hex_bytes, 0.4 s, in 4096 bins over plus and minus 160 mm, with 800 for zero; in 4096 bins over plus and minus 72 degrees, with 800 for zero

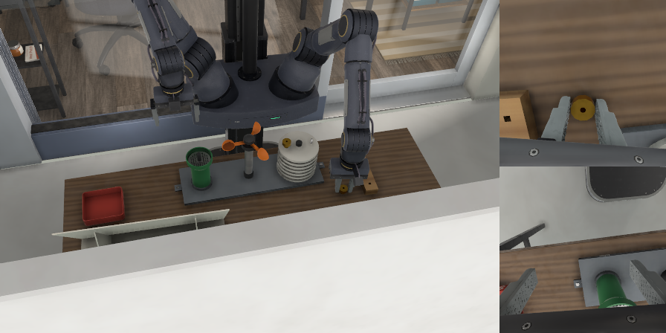R -210 1090 1088, 0 100 0, 99 0 16, 110. L 308 1249 949, 0 100 0, -100 0 0, 29. Base. Camera 1262, 1 77 64, 100 -1 0

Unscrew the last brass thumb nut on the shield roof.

8008008008008008000007FD8018058008008009A5800800800
